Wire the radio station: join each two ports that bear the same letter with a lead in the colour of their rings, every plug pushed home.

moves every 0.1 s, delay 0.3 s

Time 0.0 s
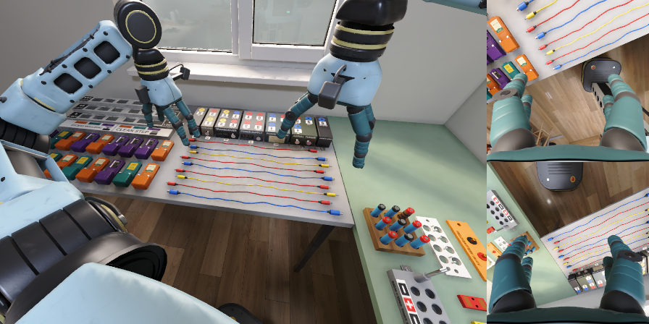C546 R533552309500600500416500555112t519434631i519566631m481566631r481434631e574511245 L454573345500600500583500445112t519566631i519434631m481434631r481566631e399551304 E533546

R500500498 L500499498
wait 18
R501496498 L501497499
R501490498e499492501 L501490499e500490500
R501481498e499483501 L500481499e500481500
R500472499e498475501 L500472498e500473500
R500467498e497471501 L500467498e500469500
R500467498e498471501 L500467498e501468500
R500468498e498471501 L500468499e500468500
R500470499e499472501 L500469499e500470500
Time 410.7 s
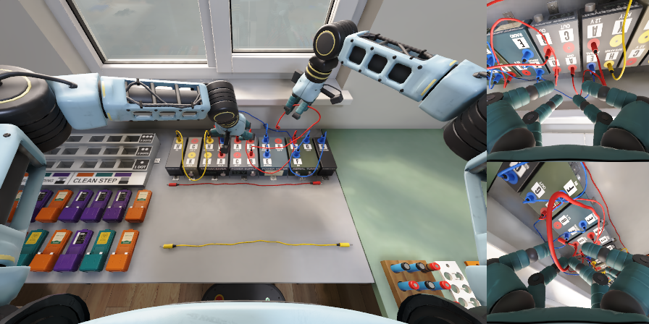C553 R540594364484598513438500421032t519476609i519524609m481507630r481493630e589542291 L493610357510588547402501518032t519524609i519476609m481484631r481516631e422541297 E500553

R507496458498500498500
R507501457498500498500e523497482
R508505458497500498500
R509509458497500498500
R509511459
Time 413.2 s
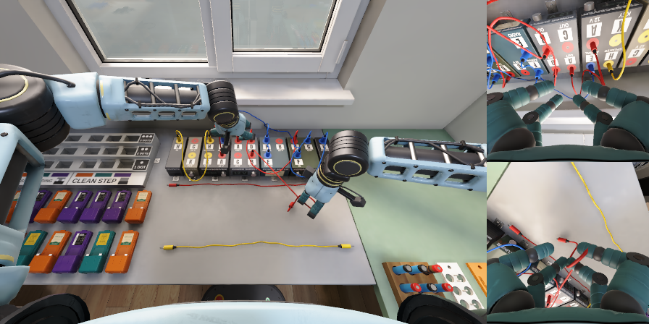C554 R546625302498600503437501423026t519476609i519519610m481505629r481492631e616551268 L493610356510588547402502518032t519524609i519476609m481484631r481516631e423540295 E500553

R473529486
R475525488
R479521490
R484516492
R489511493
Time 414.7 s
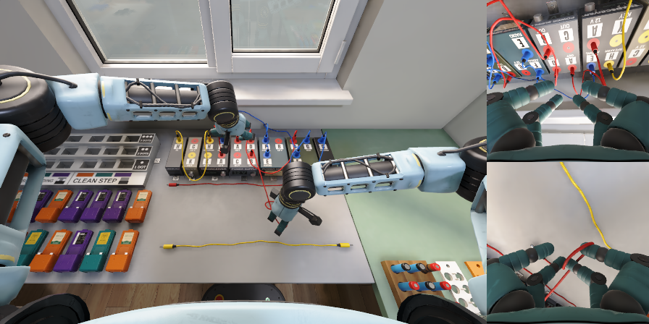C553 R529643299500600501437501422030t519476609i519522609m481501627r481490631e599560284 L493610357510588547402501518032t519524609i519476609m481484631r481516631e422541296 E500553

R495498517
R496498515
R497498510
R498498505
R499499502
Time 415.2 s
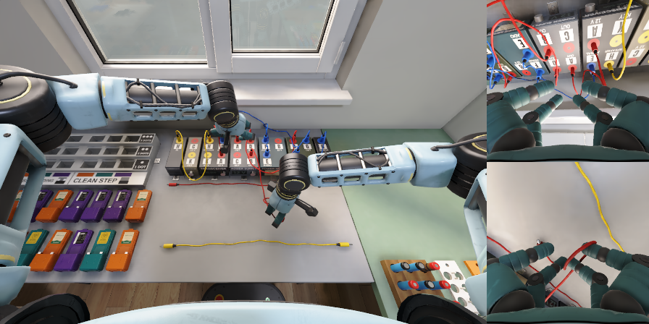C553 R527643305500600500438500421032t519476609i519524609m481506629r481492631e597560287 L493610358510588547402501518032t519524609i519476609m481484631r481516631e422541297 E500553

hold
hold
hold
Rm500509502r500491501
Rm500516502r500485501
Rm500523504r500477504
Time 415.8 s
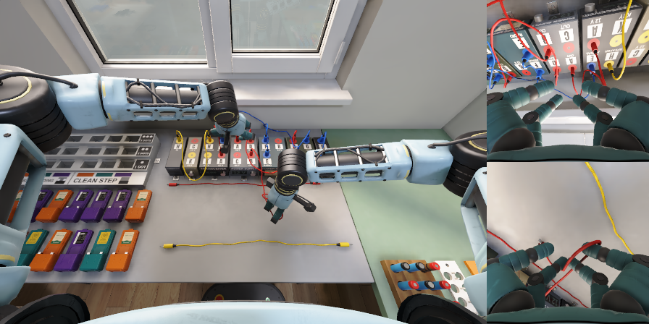C553 R527643307500600500438500421032t519476609i519524609m481506629r481492631e596560287 L493610358510588547402501518032t519524609i519476609m481484631r481516631e422541297 E500553

Rm500527504r500473503
Rm500527502r500473501
Rm500527500r500473499
Rm500527497r500477497
Rr500484497
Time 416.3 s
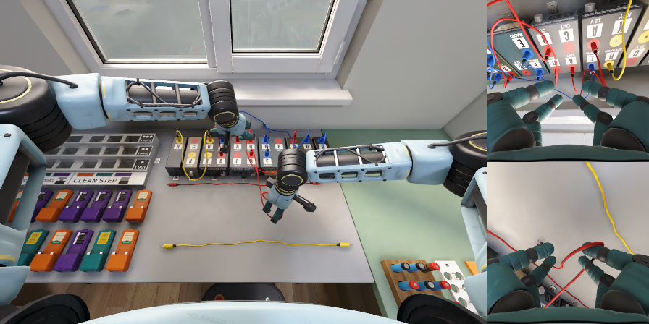C553 R527643307500600500438500421032t519476609i519524609m481528634r481469634e596560287 L493610358510588547402501518032t519524609i519476609m481484631r481516631e422541297 E500553

hold
hold
hold
R499498495
R498495493
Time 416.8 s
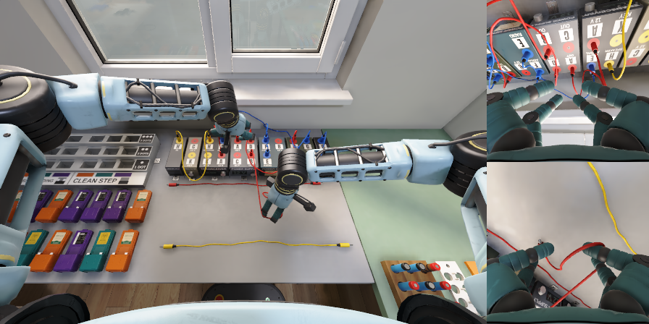C553 R527642307500600501437500422033t519476609i519525610m481547633r481442631e596560287 L493610357510588547402501518032t519524609i519476609m481484631r481516631e422541296 E500553

R496488491
R494482489e497490503
R493476488
R493472487
R493470487
R494469487
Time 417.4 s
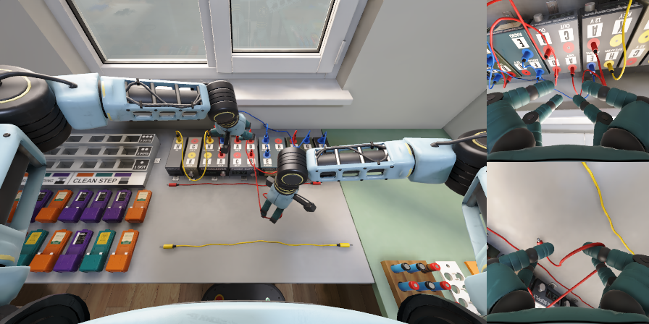C553 R526640306500600501437500422033t519476609i519525610m481547633r481442631e596559287 L493610357510588547402501518032t519524609i519476609m481484631r481516631e422541296 E500553

R495469488
R496469489
R496472489
R497476490
R498482490
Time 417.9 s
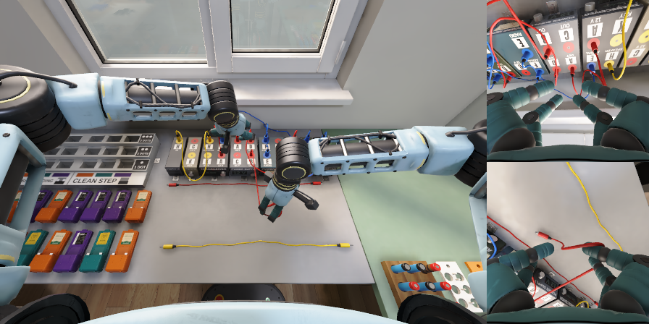C553 R523628303500600501437501423033t519476609i519525610m481542634r481442631e596553287 L493610357510588547402501518032t519524609i519476609m481484631r481516631e422541296 E500553

R499487496
hold
R499497501
hold
hold
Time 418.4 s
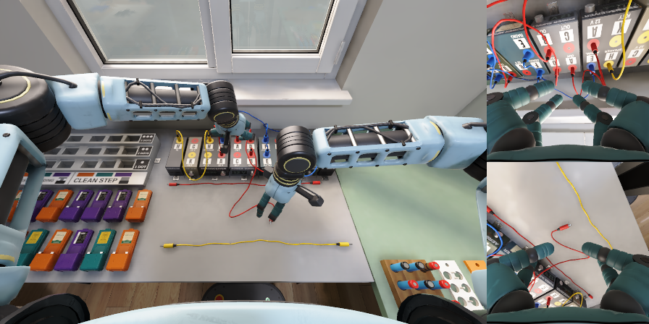C553 R522619301500600501438501422032t519476609i519525609m481557632r481442631e596550288 L493610358510588547402501518032t519524609i519476609m481484631r481516631e422541297 E500553

hold
hold
Rm500487501r500514501
Rm500473503r500527503
Rm500473502r500527502
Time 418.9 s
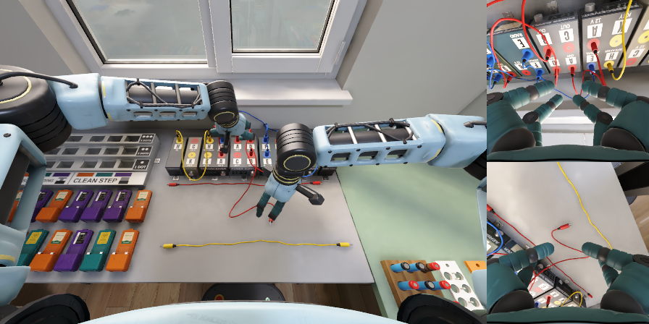C553 R522619301500600500438500421032t519476609i519525609m481558631r481442631e596550288 L493610358510588547402501518032t519524609i519476609m481484631r481516631e422541297 E500553

Rm500473499r500527499
Rm500478497r500522498
hold
hold
Rr500504499
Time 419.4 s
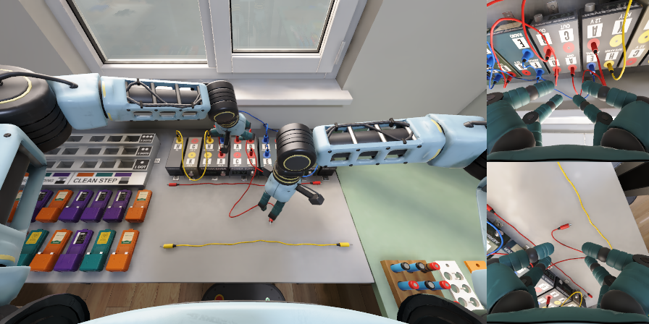C553 R522619301500600500438500421032t519476609i519525609m481532634r481468633e596550288 L493610358510588547402501518032t519524609i519476609m481484631r481516631e422541297 E500553

Rm500498500
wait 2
R500497499499500500500
R500494499498502499500
R503496499493507498500
R506501499487514496500
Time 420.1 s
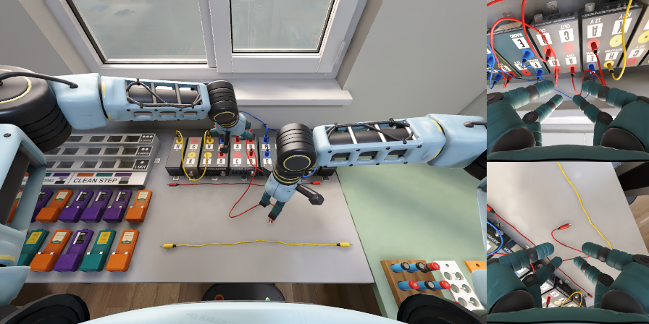C553 R522619301500600500438500421032t519476609i519525609m481517631r481483631e596550288 L493610358510588547402501518032t519524609i519476609m481484631r481516631e422541297 E500553

R507509500481520494500
R506515501477525493500
R504519502475527492500e484516509
R503521503474528492500e483517509
R502522505474528492500e481519509
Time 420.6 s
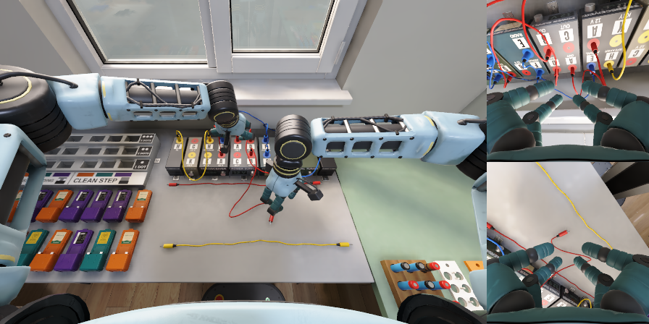C553 R524619301503599485427492432032t519476609i519525609m481517631r481483631e595551289 L493610358510588547402501518032t519524609i519476609m481484631r481516631e422541297 E500553

R502522506474528493500
R501522508474528493500
R501522508474528492500
R501523509474528492500
R501524510474528492500
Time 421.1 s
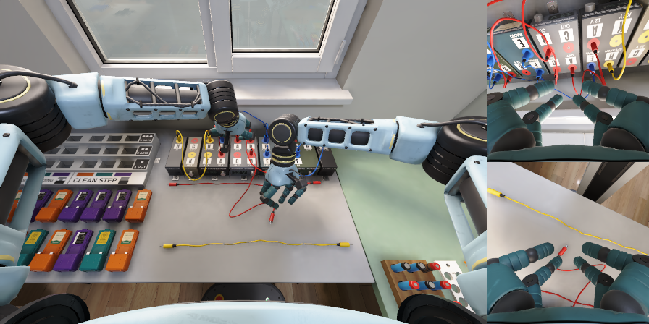C553 R525627302501586450406483470032t519476609i519525609m481517631r481483631e589557292 L493609358510588547402501518032t519524609i519476609m481484631r481516631e422541297 E500553

R501524510474528492500
R501524510475527493500
R501523508480523494500
R500521507485518495500
R500516504491511497500
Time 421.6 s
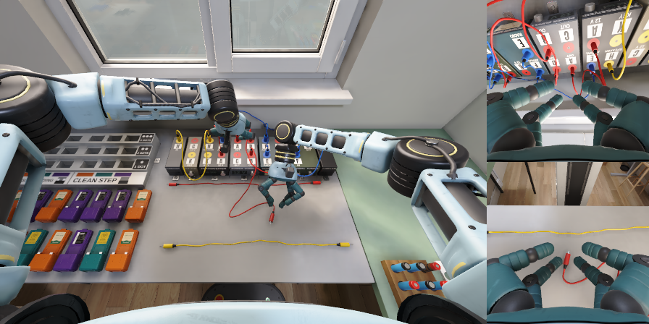C553 R525636306484563424401491513032t519476609i519525609m481517631r481483631e580569293 L493609358510588547402501518032t519524609i519476609m481484631r481516631e422541297 E500553

R500511502
R500506500
hold
hold
hold
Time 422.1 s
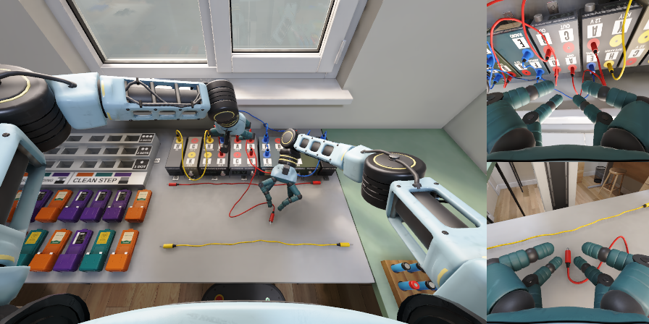C553 R525643308471550418406500534032t519476609i519525609m481517631r481483631e571578292 L493609357510588547402501518032t519524609i519476609m481484631r481516631e422541297 E500553

hold
Rm500497500r500503500
hold
hold
hold
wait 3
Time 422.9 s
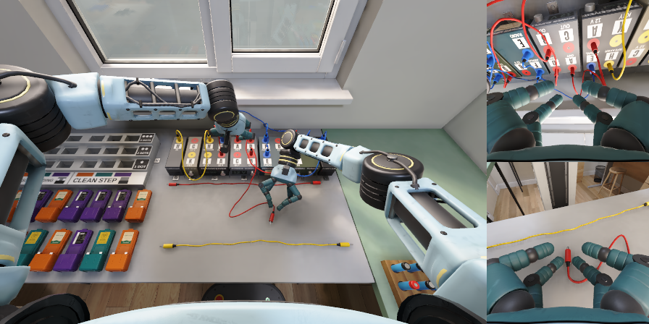C553 R525643308471550418406500534032t519476609i519525609m481514631r481486631e570579292 L493609358510588547402501518032t519524609i519476609m481484631r481516631e422541297 E500553

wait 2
R499502497
R499506495
R499512494
R499517494500499500500
R499518495
R499517496
R500513498
R500509498
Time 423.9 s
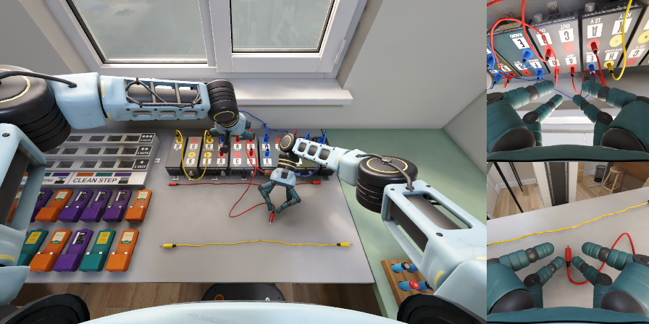C553 R525647307471550418406500533032t519476609i519525609m481514631r481486631e569581292 L493609358510588547402501518032t519524609i519476609m481484631r481516631e422541297 E500553

hold
hold
hold
hold
Rm500492499r500509499
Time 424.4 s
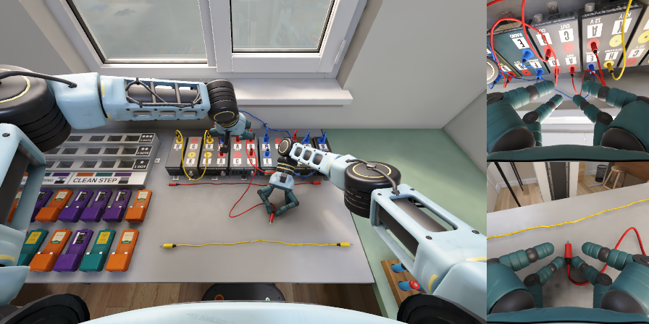C553 R525652307472550418405500533032t519476609i519525609m481514631r481486631e563584291 L493609358510588547402501518032t519524609i519476609m481484631r481516631e422541297 E500553

Rm500488498r500513498
hold
Rm500495500r500506500
Rm499496500r499505500
Rm499496499r498504499
Rm498497499r498503499
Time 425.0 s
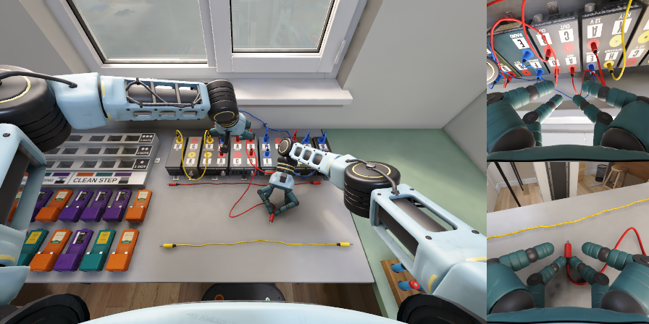C553 R525652307472550418405500533032t519476609i519525609m481509631r481490632e563584291 L493609358510588547402501518032t519524609i519476609m481484631r481516631e422541297 E500553

Rm498497499r498502500
Rm498498500r497501500
Rm498499500r497500500
Rm497499500r497500500
Rm497500500r497499501
Rm497501500r497498501
Rm497502501r496497501
R500500497m497502501r496496501
